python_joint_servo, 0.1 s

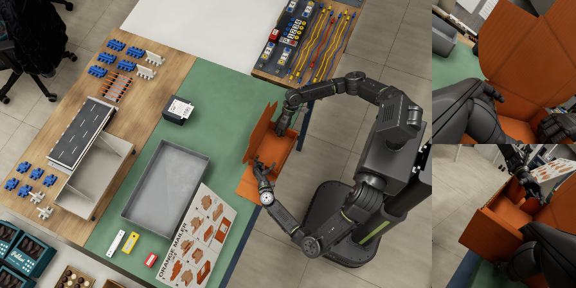R joints 41 37 -56 88 83 -64 -48, 480 -106 20, -6 2 -100, 14 99 1, 14, tips 13 33 104, 18 55 104, 4 64 104, -10 59 102, -25 61 92. L joints 15 39 -39 88 138 -27 -18, 502 96 70, -4 -99 -16, -100 4 0, 52, tips 19 7 103, 14 -78 106, 5 -36 62, -8 -34 56, -18 -32 51. Torso joints 783. Base. Camera 266 787 1853, 25 -34 -91, -90 -44 -8
right.servo_j([0.714, 0.649, -0.971, 1.544, 1.447, -1.117, -0.836])
right.gripper.move(0.014)
right.move_thumb(0.013, 0.033, 0.104)
right.move_index(0.018, 0.055, 0.104)
right.move_middle(0.004, 0.064, 0.104)
right.move_ring(-0.010, 0.059, 0.102)
right.move_little(-0.025, 0.061, 0.092)
left.servo_j([0.259, 0.686, -0.676, 1.537, 2.415, -0.464, -0.305])
left.gripper.move(0.052)
left.move_thumb(0.019, 0.007, 0.103)
left.move_index(0.014, -0.078, 0.106)
left.move_middle(0.005, -0.036, 0.062)
left.move_ring(-0.008, -0.034, 0.056)
left.move_little(-0.018, -0.032, 0.051)
torso.move(0.783)
base.move(0.000, 0.000, 0.000)

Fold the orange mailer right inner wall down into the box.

right.servo_j([0.720, 0.634, -0.977, 1.512, 1.460, -1.137, -0.839])
right.gripper.move(0.011)
right.move_thumb(0.013, 0.034, 0.103)
right.move_index(0.018, 0.054, 0.104)
right.move_middle(0.004, 0.061, 0.104)
right.move_ring(-0.010, 0.057, 0.102)
right.move_little(-0.024, 0.062, 0.092)
left.servo_j([0.262, 0.681, -0.679, 1.522, 2.418, -0.469, -0.302])
left.gripper.move(0.051)
left.move_thumb(0.018, 0.007, 0.103)
left.move_index(0.011, -0.078, 0.106)
left.move_middle(0.005, -0.036, 0.063)
left.move_little(-0.018, -0.033, 0.052)
